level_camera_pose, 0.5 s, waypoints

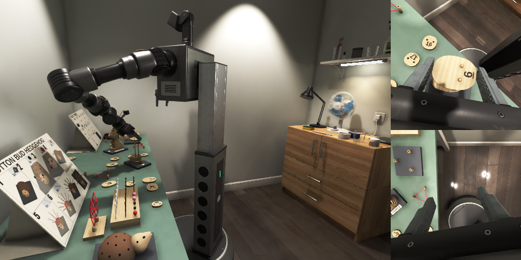R -267 159 1628, -13 97 22, 85 0 52, 72. L -353 310 1161, 44 70 56, 79 0 -62, 71. Base. Camera 480, 0 22 98, 100 -2 0
R433540657487597522585500552072 L412578540544570556579500438071 B500500500

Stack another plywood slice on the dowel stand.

L412599540543571556579500439061
